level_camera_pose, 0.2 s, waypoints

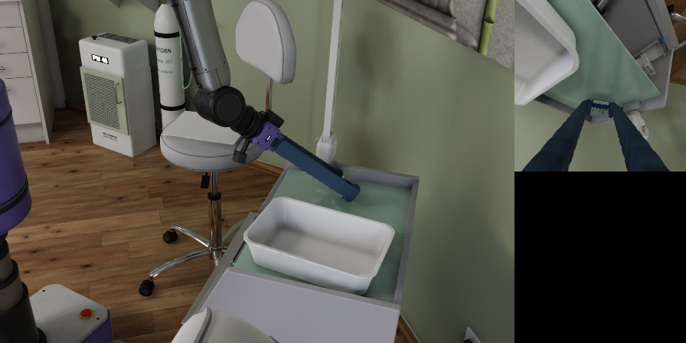R 220 710 1187, 71 64 29, -38 0 93, 59. Camera 1561, 1 50 87, 100 -1 0
R555678547571564529462500593059

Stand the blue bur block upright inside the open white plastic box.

R551668545571564529462500592049
